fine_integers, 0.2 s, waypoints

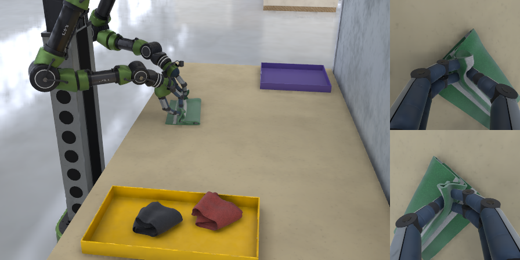R 344 -92 847, 42 4 -91, -62 -71 -32, 3, tips 0 -20 146, 12 1 144, -12 -1 143. L 330 121 847, 42 0 -91, 68 -66 31, 5, tips 0 23 145, 12 1 144, -12 1 143. Base. Camera 639 -1762 1571, -12 90 -43, 99 13 0
34429,-9219,84716,-26802,10824,-5696,283,0,-1986,14572,1151,124,14448,-1152,-109,14318,33025,12149,84672,26497,11972,5910,453,0,2279,14485,1152,86,14369,-1151,146,14301,0,0,0

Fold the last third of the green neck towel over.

34322,-9597,84463,-26842,10830,-5771,0,0,592,13438,1151,-1162,13798,-1151,-1174,13709,32886,12437,84458,26614,11854,5947,41,0,-44,13473,1151,1158,13801,-1152,1066,13821,-11,-5,3
